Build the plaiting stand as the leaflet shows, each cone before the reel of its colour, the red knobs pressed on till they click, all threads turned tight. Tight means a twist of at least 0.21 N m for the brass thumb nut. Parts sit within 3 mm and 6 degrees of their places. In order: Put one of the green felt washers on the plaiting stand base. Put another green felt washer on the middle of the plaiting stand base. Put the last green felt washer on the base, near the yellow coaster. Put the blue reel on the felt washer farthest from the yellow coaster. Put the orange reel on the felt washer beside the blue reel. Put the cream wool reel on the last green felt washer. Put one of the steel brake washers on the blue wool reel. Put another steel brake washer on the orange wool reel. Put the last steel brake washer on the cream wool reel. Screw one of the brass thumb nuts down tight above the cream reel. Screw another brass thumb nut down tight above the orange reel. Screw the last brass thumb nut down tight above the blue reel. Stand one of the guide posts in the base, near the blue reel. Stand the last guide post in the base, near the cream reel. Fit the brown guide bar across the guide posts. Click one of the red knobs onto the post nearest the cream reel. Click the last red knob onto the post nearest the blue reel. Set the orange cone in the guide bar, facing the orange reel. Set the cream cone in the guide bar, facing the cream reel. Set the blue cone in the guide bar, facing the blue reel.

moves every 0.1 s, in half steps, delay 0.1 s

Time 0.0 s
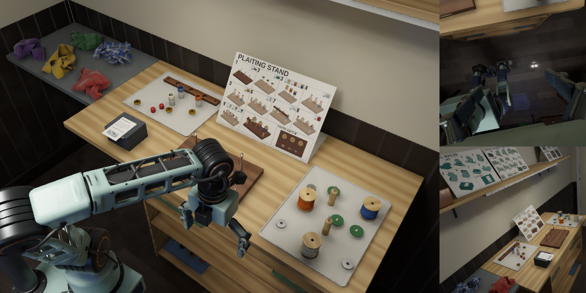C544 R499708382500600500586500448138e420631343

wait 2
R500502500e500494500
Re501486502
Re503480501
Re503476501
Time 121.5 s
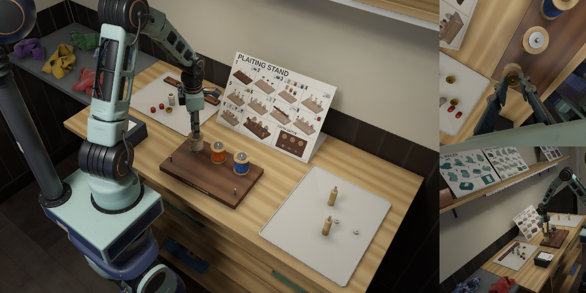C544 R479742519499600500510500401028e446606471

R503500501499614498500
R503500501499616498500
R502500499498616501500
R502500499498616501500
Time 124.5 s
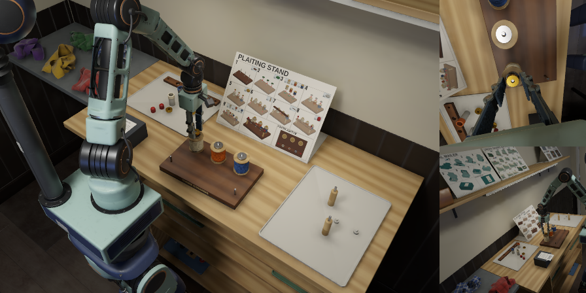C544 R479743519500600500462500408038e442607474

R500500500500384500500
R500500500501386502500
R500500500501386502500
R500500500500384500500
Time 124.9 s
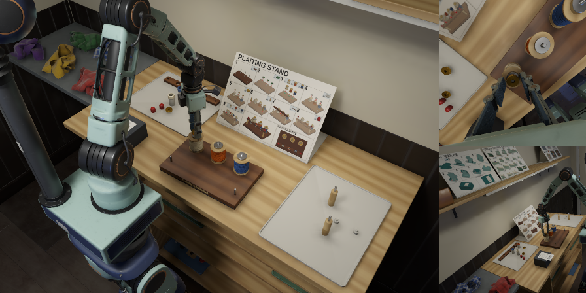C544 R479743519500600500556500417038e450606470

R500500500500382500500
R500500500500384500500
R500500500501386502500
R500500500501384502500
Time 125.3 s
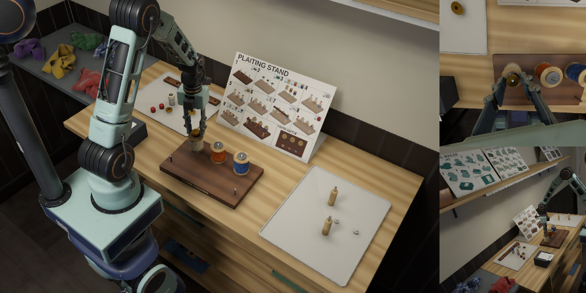C544 R479743519500600500599500490038e456606467

R500500500500384500500
R500500500500384500500
R500500500500386500500
R500500500501384502500
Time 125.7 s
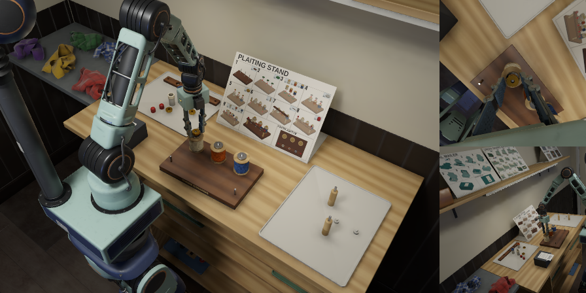C544 R479743519500600500579500561038e460607464

R500500500501386502500
R501500502502384499500
R500500500502384499500
R499500498500386500500
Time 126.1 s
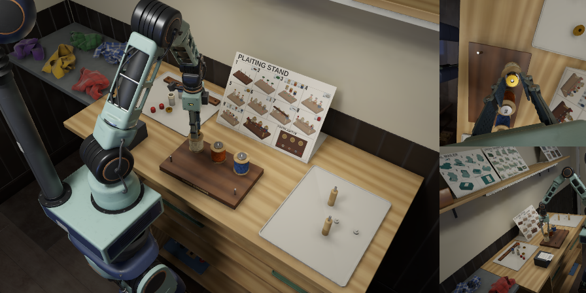C544 R479742519500600500503500600038e467608461

R500500500500384500500e531512485
R501500502500384500500
R500500500500394500484
R500500500501432502500
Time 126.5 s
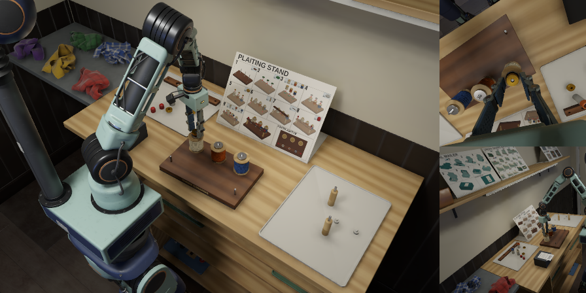C544 R479742519500600500419500559038e475611456

R499502498501476502500
R500500500500496500500
hold
R500500500500502500492
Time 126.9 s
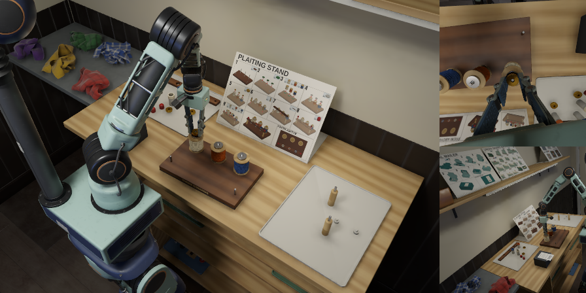C544 R479742519500600500409500541027e477612455

hold
hold
R500500500500544500500
R500500500500588500500
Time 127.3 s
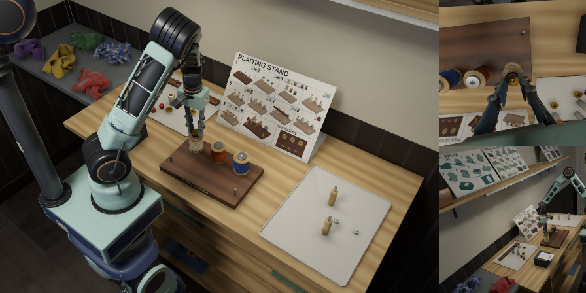C544 R479742519500600500411500545027e476611456

R500500500500604500500
R500500500498604501500
R498500501498604501500
R498500501499604498500
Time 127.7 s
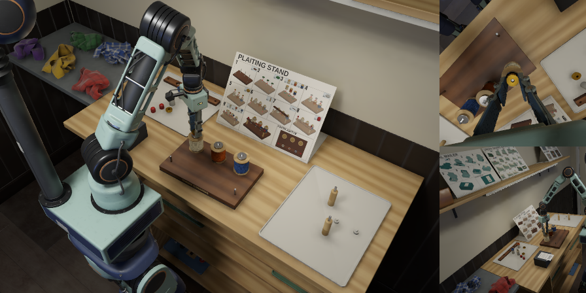C544 R479742519499600500469499595027e469609459

R498500501499604498500
R498500501498606501500
R499500503498606501500
R499500503498608501500
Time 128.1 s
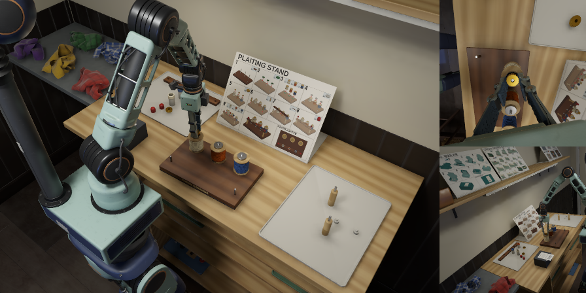C544 R479742519500600501536499593027e464607462

R499500503498604501500
R499500503498604501500
R499500503500604500500
R499500503500604500500
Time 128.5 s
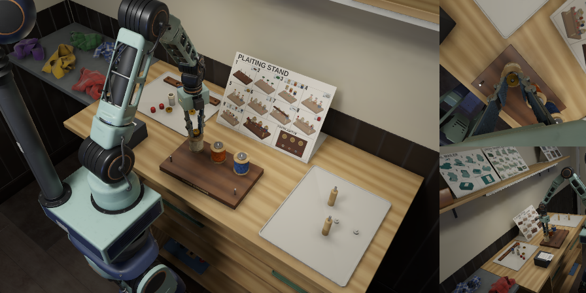C544 R479743519500600500595500531027e457606466

R501500502500606500500
R502500504500604500500
R502500504500606500500
R502500504500604500500
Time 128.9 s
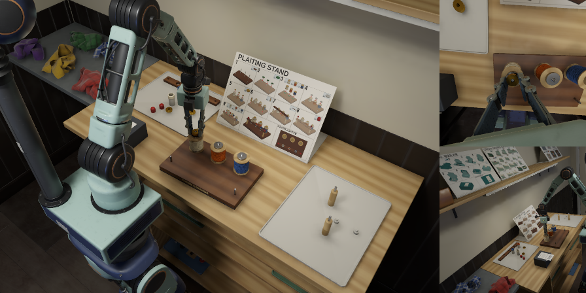C544 R479743519500600500592500462027e452606468

R502500504500606500500
R501500502500606500500
R503500501500604500500
R503500501500604500500
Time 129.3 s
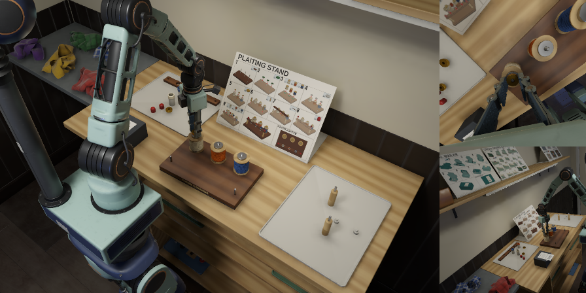C544 R479743519499600500529500404027e446606472

R503500501499606498500
R503500501499604498500
R503500501499604498500
R502500499498606501500
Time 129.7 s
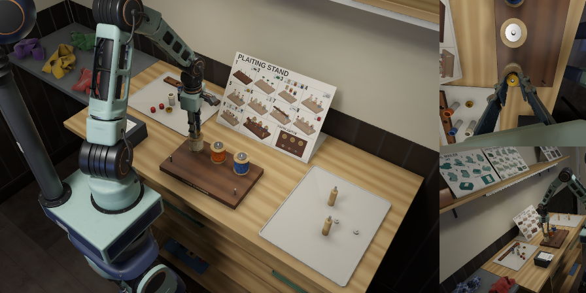C544 R479743519500600500461500408027e442607474

R502500499498604501500
R502500499499598498500
R502500499499574498500
R502500499499546498500
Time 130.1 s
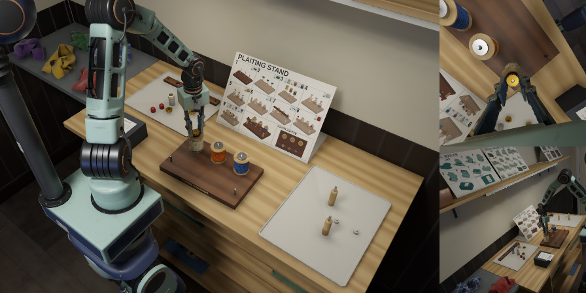C544 R479743519499600501405500468027e435609478

R502500499499532498500
R502500499499530498500
R502500499499530498504
R502500499499528498500
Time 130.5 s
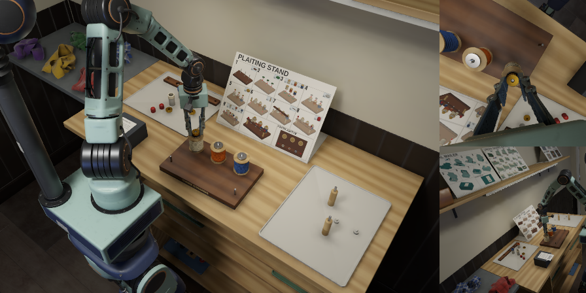C544 R479743519499600501400500493027e433609479

R502500499499520498500
R502500499500514500500
R502500499500512500500
R502500499499512498500
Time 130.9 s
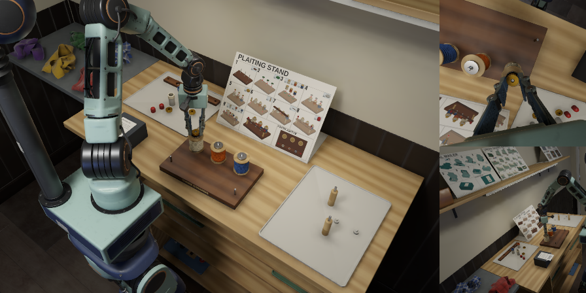C544 R479743519499600501400499505027e432609479

R500500500499512498500
R500500500500498500500
hold
hold
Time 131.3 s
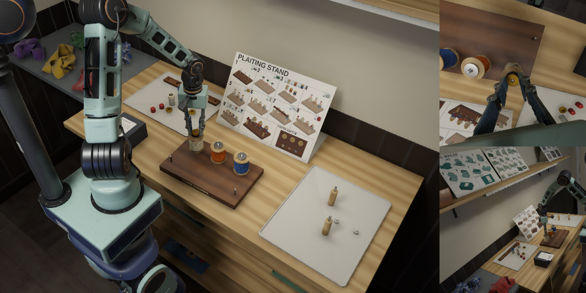C544 R479743519499600501400499509027e432610480

hold
hold
R500500500500498500513
hold
hold
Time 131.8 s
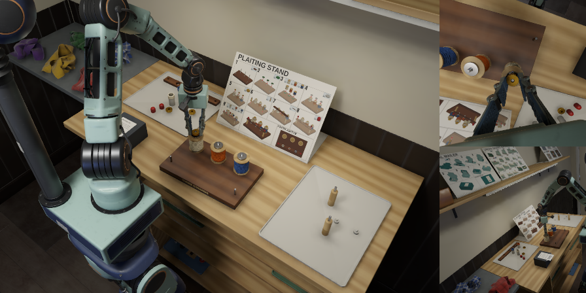C544 R479743519499600501400499508033e432610480

hold
R500492500500498500500
R499474503500494500500
R494462511500484500500
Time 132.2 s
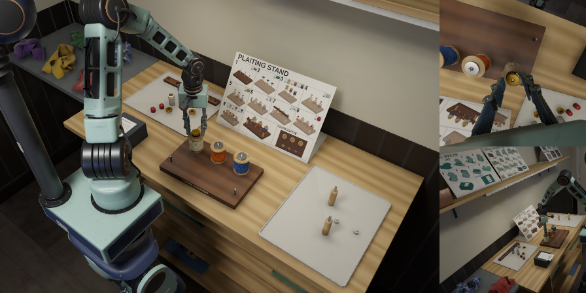C544 R479741519499600501400499507040e432609479

R487468525500462500500
R481484536500438500500
R475502549500418500500
R470514558500404500500
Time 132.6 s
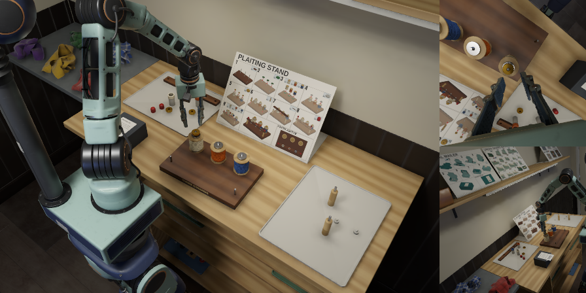C544 R475736527499600500407500464040e432608477

R466518564502398499500
R467520562502400499500
R467518562502398499500
R467520562500398500500
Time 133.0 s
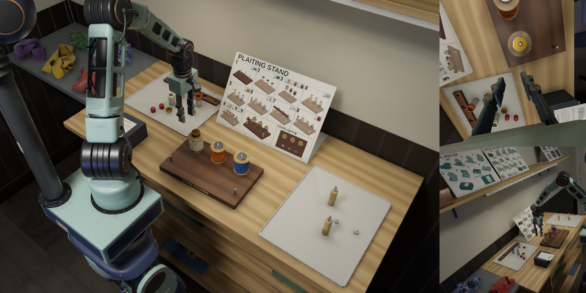C544 R469740539500600500450500414040e434611482

R467520562501398502500
R469518561503400501500
R468518563503398501500
R467520562502400499500
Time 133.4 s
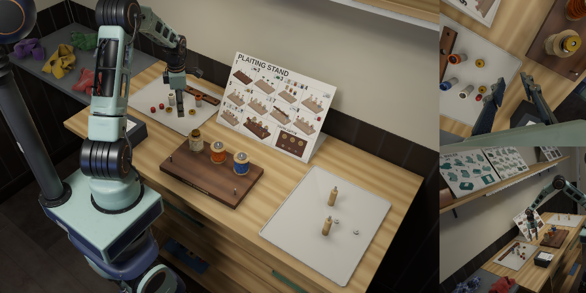C544 R462744552500600500524500403040e438617488

R467520562502398499500
R467518562503400501500
R467518562500398500500
R467520562500400500500
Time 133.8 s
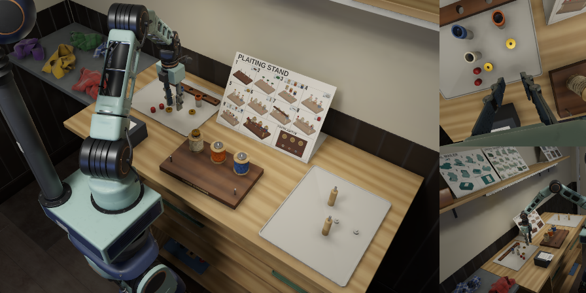C544 R454749568500600500590500455040e443628497

R468520559503404501500
R472520553503412501500
R477522544502426499500
R484526533500446500500
